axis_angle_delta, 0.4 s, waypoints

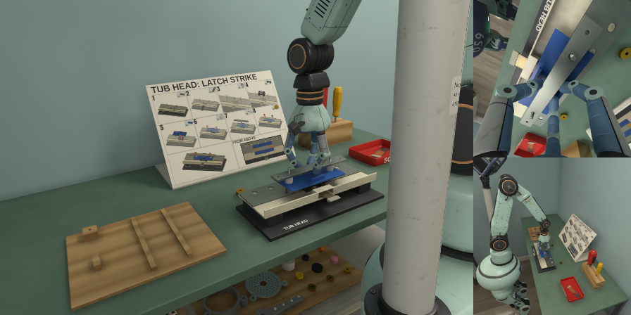R 308 23 98, -5 0 -100, 100 0 -5, 26, tips 0 -25 147, 15 12 145, -15 12 145. Base. Camera -234 500 422, 82 -43 -39, -48 -88 -4

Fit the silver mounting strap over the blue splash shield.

position: 0.0 0.0 -0.2; gripper: 3.3; thumb: 0.0 -0.5 0.0; index: 0.4 0.2 0.0; middle: -0.4 0.2 0.0
base: 0.0 0.0 0.0
